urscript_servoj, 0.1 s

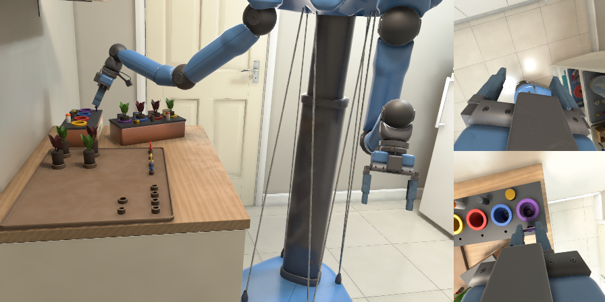R joints 91 45 62 15 -87 -35, 125 -890 122, 25 -34 -91, -81 -58 0, 26. L joints 10 -10 136 0 -104 0, 410 273 77, 37 7 -93, 17 -99 -1, 94. Torso joints 687. Base. Camera 1378 248 495, -87 -37 -33, -41 91 5
servoj([1.5891, 0.7930, 1.0867, 0.2589, -1.5234, -0.6054]) # right
rq_move(184) # right
servoj([0.1678, -0.1785, 2.3756, -0.0074, -1.8136, 0.0011]) # left
rq_move(0) # left
set_torso([0.687])
set_base([0.000, 0.000, 0.0000])

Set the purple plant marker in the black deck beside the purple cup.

servoj([1.5887, 0.7867, 1.0822, 0.2587, -1.5133, -0.6076]) # right
rq_move(194) # right
set_base([0.000, 0.000, -0.0001])
